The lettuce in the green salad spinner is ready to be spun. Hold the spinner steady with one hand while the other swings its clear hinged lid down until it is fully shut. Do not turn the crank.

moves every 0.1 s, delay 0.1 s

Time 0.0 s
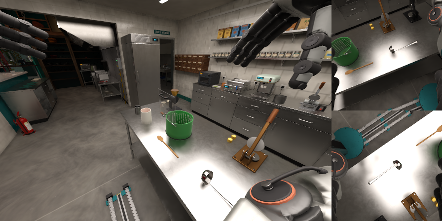C527 R553506310473595512491485598126t500425645i523574647m500574647r477574647e627502272 L442500297578553534523526406126t500576645i523426647m500426647r477426647e371540241

hold
B501500499
B503500496
B507500492
B510500487
B514500483
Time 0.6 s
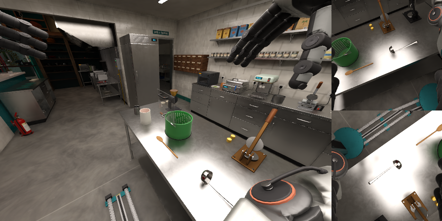C527 R553506310473595513491485598126t500425645i523574647m500574647r477574647e627502272 L442500297578553534523526406126t500576645i523426647m500426647r477426647e371540241

B517500479
B521501476
B524502472
B528502468
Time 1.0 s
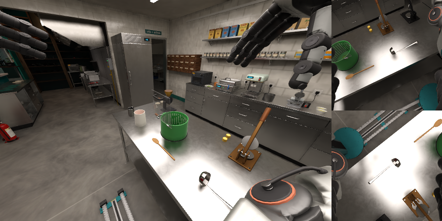C527 R553506310473595512491485598126t500425645i523574647m500574647r477574647e627502272 L442500297578553534523526406126t500576645i523426647m500426647r477426647e371540241

B532503464
B536504461
B539506458
B542508455
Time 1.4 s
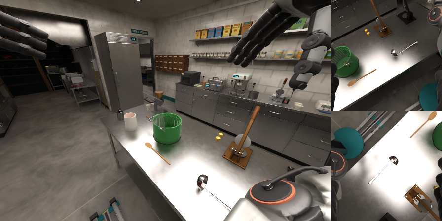C527 R553506310473595512491485598126t500425645i523574647m500574647r477574647e626502272 L442500297578553534523526406126t500576645i523426647m500426647r477426647e370540245

B546510451
B550513449
B553516447
B555519444
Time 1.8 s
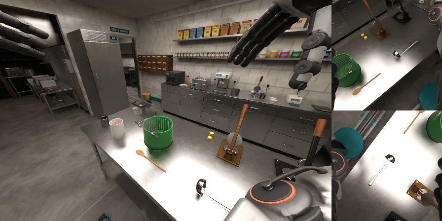C527 R553506310472595512491485598126t500425645i523574647m500574647r477574647e625502272 L442500297578553534523526406126t500576645i523426647m500426647r477426647e369540246

B557522442
B558526440
B559530439
B560533438
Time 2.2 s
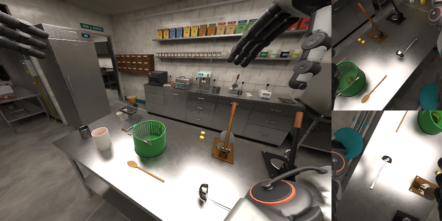C527 R553506310473595512491485598126t500425645i523574647m500574647r477574647e625502270 L442500297578553534523526406126t500576645i523426647m500426647r477426647e368540245

B561537437
B560542436
B558545435
B556547435
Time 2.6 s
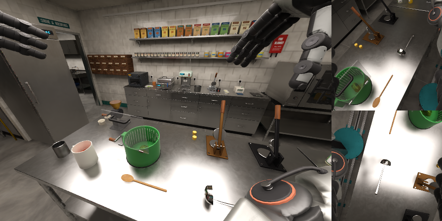C527 R553506310472595512491485598126t500425645i523574647m500574647r477574647e627502272 L442500297578553534523526406126t500576645i523426647m500426647r477426647e371540240

B553550435
B551553435
B548555436
B543556437
